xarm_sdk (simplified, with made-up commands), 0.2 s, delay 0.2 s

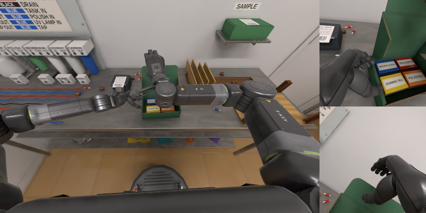R 551 26 286, 81 17 -56, 55 11 83, 63, tips 15 8 124, 21 86 125, 4 86 125, -13 87 121, -28 89 109. L 498 92 82, 1 -71 -70, -100 -5 5, 59, tips 15 -11 124, 21 -86 126, 4 -86 125, -13 -88 122, -27 -90 109. Base. Head -3 50. Camera 89 -2 575, 60 -3 -80, -5 -100 0
right.set_servo_cartesian([551.0, 26.5, 286.0, 124.0, -0.1, 101.7])
right.set_gripper_position(554)
right.move_thumb(15.4, 8.0, 124.4)
right.move_index(20.8, 85.6, 125.4)
right.move_middle(3.8, 85.6, 125.5)
right.move_ring(-13.0, 86.8, 121.3)
right.move_little(-27.8, 88.6, 109.4)
left.set_servo_cartesian([498.3, 92.1, 82.4, 176.1, -45.1, -84.1])
left.set_gripper_position(526)
left.move_thumb(14.9, -11.4, 124.3)
left.move_index(20.7, -85.8, 125.8)
left.move_middle(4.1, -85.8, 125.4)
left.move_ring(-12.8, -87.7, 122.0)
left.move_little(-27.4, -89.5, 108.8)
base.move(0.0, 0.0, 0.0)
head.move(-2.7, 50.4)

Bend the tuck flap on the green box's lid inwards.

right.set_servo_cartesian([549.2, 27.4, 286.7, 123.9, 0.0, 101.7])
right.set_gripper_position(557)
right.move_thumb(15.5, 8.6, 124.3)
right.move_index(20.7, 85.1, 125.4)
right.move_middle(3.9, 85.2, 125.5)
right.move_ring(-12.9, 86.3, 121.3)
right.move_little(-28.0, 89.2, 109.5)
left.set_servo_cartesian([497.1, 92.1, 67.4, 176.3, -45.1, -84.1])
left.set_gripper_position(619)
left.move_thumb(15.4, -2.5, 124.3)
left.move_index(20.7, -87.8, 125.8)
left.move_middle(4.1, -87.8, 125.4)
left.move_ring(-12.8, -87.7, 121.0)
left.move_little(-27.3, -89.1, 108.9)
head.move(-2.7, 50.3)
